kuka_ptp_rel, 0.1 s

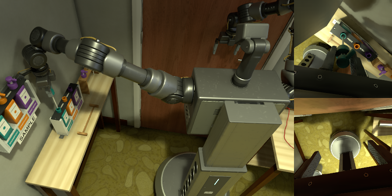R joints 149 1 -136 110 -30 42 -162, 452 -69 290, 0 0 -100, 0 -100 0, 110. L joints 17 130 -61 66 -72 50 153, 89 816 308, 0 0 -100, 96 28 0, 31. Torso joints 686. Base. Camera -594 380 1107, 64 -1 -77, 2 -100 3

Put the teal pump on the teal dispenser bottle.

R: PTP_REL {A1 0.00, A2 -0.05, A3 0.03, A4 -0.04, A5 -0.01, A6 0.03, A7 0.03}
L: PTP_REL {A1 2.21, A2 -1.31, A3 -0.64, A4 1.03, A5 0.48, A6 -2.47, A7 1.08}
L: GRIP(0.0)
